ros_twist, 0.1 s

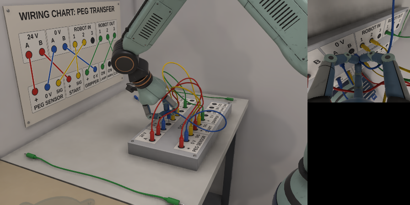R 390 -188 78, -33 -48 -81, -64 -52 57, 7, tips 0 -9 131, 12 5 133, -12 5 134. Base. Camera 139 612 436, 33 -87 -36, -94 -35 -1

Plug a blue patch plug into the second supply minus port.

twist: {linear: {x: -0.002, y: -0.002, z: -0.015}, angular: {x: -0.03, y: -0.15, z: 0.14}}
gripper: {position: 0.000}
thumb: {thumb_x: 0.000, thumb_y: 0.000, thumb_z: 0.000}
index: {index_x: 0.000, index_y: 0.000, index_z: 0.000}
middle: {middle_x: -0.010, middle_y: 0.005, middle_z: 0.005}
cmd_vel: {linear: {x: 0.000, y: 0.000}, angular: {z: 0.00}}
